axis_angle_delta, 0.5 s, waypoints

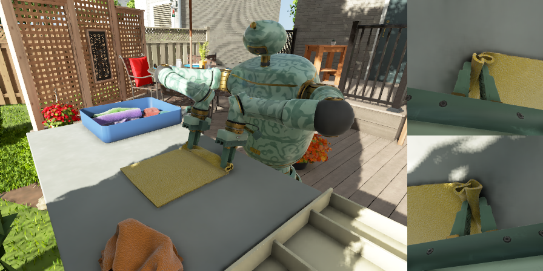R 470 -80 820, 25 0 -97, -96 -10 -25, 15. L 464 111 819, 25 1 -97, 97 3 25, 16. Base. Camera 975 620 1232, -58 -72 -39, -78 62 1

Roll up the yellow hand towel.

right position: 0.1 0.0 -0.1; rotation: 0.91 -0.34 0.23 0.1; gripper: 0.5
left position: 0.2 0.0 -0.1; rotation: -0.95 0.11 -0.29 0.1; gripper: 0.5
base: 0.0 0.0 0.0
